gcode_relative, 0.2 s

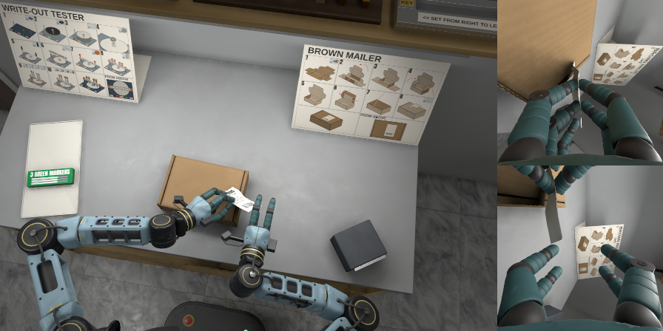R 480 -126 996, 93 -5 -38, 38 -2 93, 58, tips 19 -37 131, 19 37 131, -19 37 131, -19 -36 131. L 500 -13 954, 64 -59 -49, 59 -3 81, 0, tips 19 4 131, 19 -8 131, -19 -5 130, -19 7 130. Base. Camera 194 -157 2165, 33 8 -94, 18 -98 -2

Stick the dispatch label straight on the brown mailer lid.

T1 G91 G1 X4.6 Y4.2 Z-0.6 A2.6 B-0.1 C2.4 S48.7
T1 M100 (index) 0.0 -12.4 0.0
T1 M100 (middle) 0.0 -11.5 0.0
T1 M100 (ring) 0.0 12.4 0.0
T2 G91 G1 X13.5 Y13.2 Z7.5 A0.9 B-0.8 C-5.4 S0.0
